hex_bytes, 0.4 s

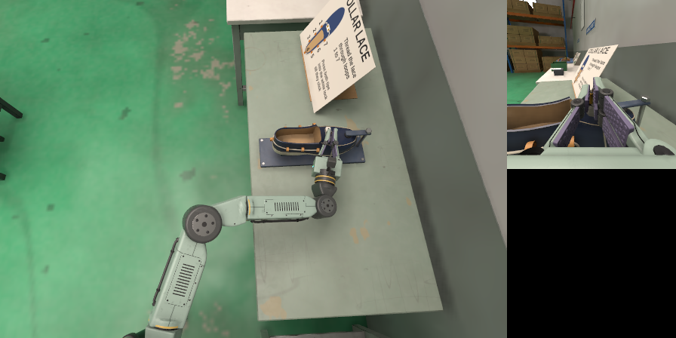R 257 848 446, 20 -3 98, 98 -2 -21, 5. Base. Camera 1024, 0 93 36, 100 0 0

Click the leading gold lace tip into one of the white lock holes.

8347FC804800800800FFE800800800
